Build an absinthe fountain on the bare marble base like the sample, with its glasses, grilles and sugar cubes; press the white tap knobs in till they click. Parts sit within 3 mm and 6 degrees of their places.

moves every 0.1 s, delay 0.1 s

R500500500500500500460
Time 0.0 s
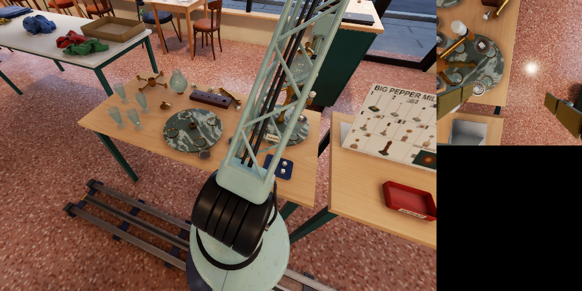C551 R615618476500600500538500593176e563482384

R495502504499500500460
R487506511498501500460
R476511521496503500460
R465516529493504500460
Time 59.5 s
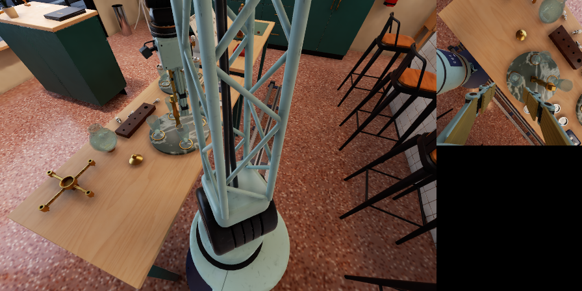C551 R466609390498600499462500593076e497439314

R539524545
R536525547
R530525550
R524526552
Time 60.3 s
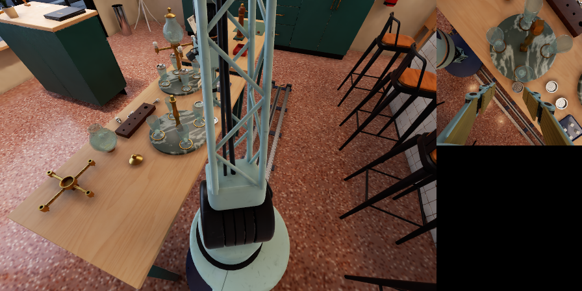C551 R489630428499600498462502593076e499453358

R503555521
R502552513
R501543506
R500534502
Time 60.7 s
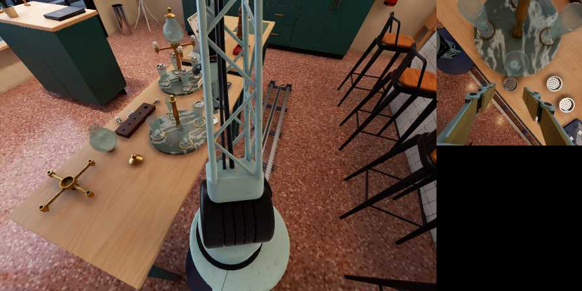C551 R491652438500600498462502593076e498466379

R499523500
R499514500
R500506500
hold
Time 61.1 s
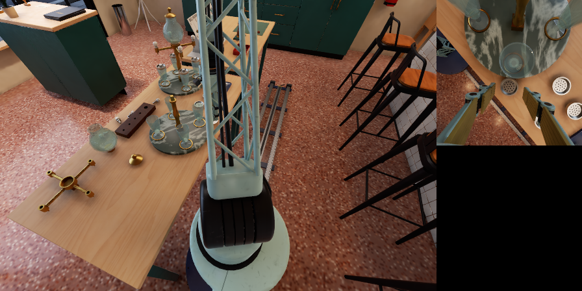C551 R491663439500600499462500593076e497472387

hold
hold
R500510500
R500519500
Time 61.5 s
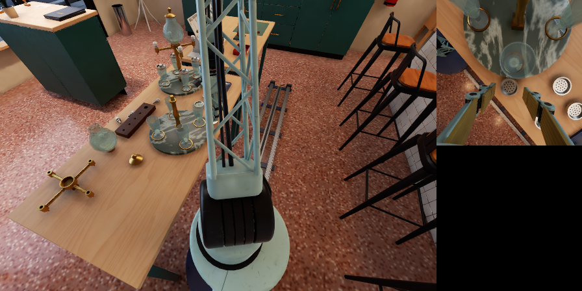C551 R491663439500600500462500593076e497472387

R500523500
R500518499
R500513500
R500509500
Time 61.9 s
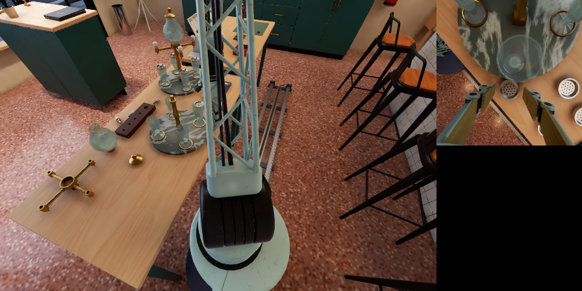C551 R491671439500600500462500593076e496478393

R500504500
hold
hold
R500500500500500500478
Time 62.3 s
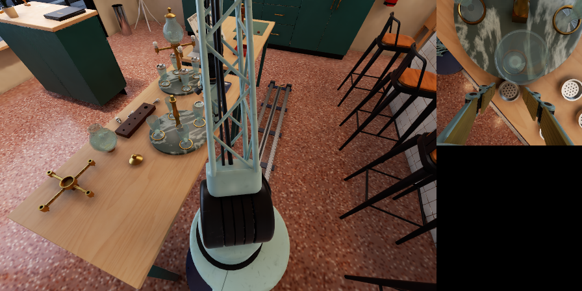C551 R491673439500600500462500593076e496479395

hold
hold
hold
hold
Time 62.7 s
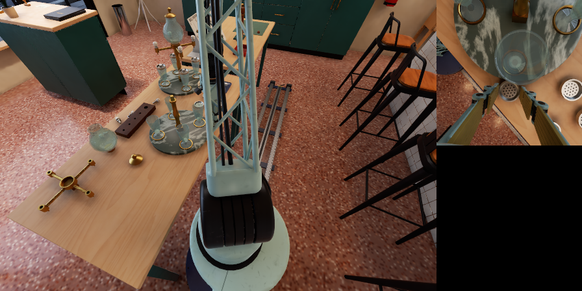C551 R491673439500600500462500593057e496479395

hold
R500500500500500500496
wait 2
R500490500
R500478500
R500460499
R500449500
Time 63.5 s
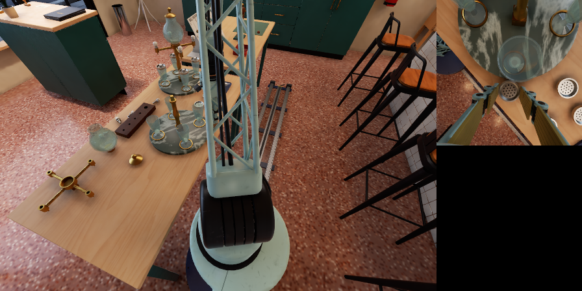C551 R491668439500600500462500593057e496476392

R500439500
R499436500
R495435498
R488438497
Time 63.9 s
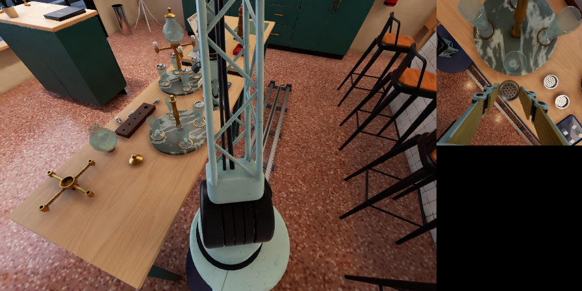C551 R491643438500600501462499593057e498463374

R476450492
R467465489
R464487488
R469505489
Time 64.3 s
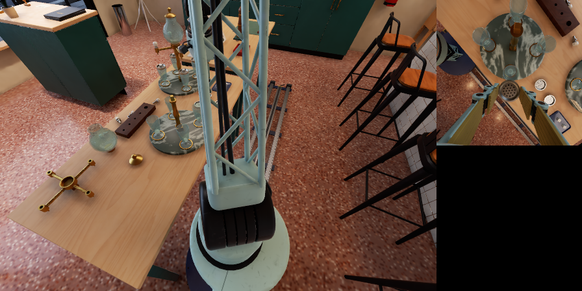C551 R481624435501600501462499593057e496453357

R479522493
R488529496
R495526499
R499517499
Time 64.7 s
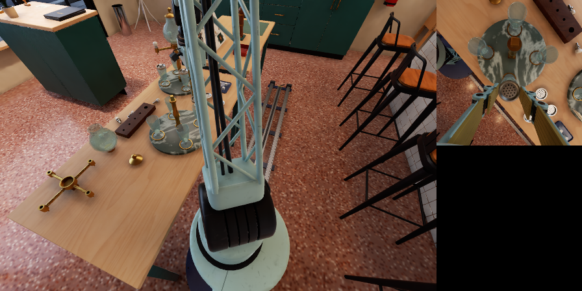C551 R473633432501600500462500593057e490455359

R500507499
hold
R500500500
hold
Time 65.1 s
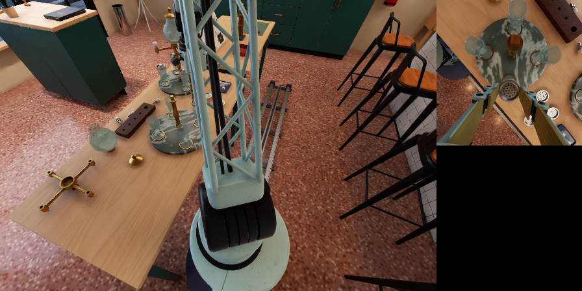C551 R473636432500600500462500593057e490457363

R500501501
R500508500
R500515500
R500516500
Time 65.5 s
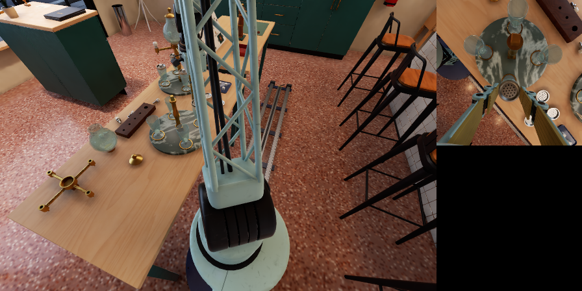C551 R473638432500600500462500593057e489457364

R500510500
R500504500
hold
hold
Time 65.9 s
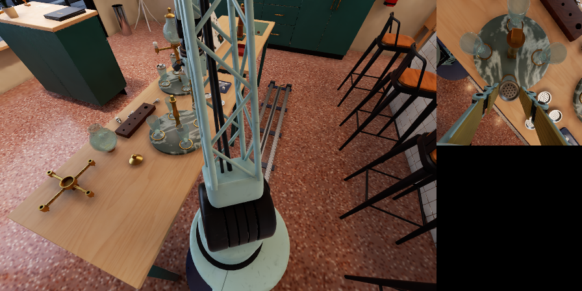C551 R473641432500600500462500593057e489459367

R500501500500500500515
hold
hold
hold
hold
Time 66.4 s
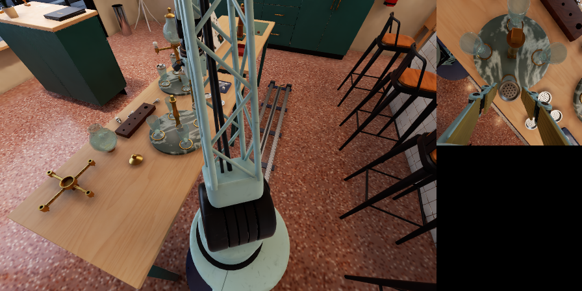C551 R473641432500600500462500593072e489459367

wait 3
R500492501
R500485504500500500504
R499482515
R498486529
